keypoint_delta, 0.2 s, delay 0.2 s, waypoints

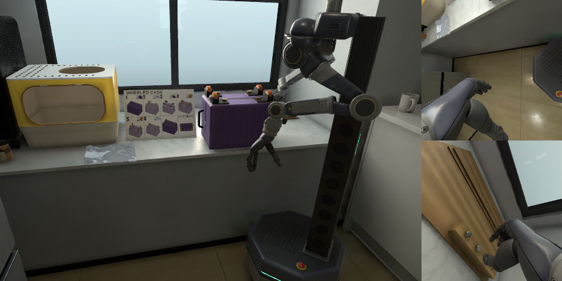R 513 619 2001, 39 91 16, -39 0 92, 17, tips 15 24 125, 15 69 126, 7 44 74, -10 40 66, -22 39 59. L 244 580 1042, 24 86 -45, 79 -44 -42, 96, tips 15 12 123, 21 -106 124, 4 -106 125, -13 -107 122, -28 -104 102. Base. Camera 1392, 1 41 91, 100 -3 0

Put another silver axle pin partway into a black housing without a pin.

R500506500498500505501500497t501500500i500500500m500500500r500500499l501500499 L500500500500500500500500500 B500500500
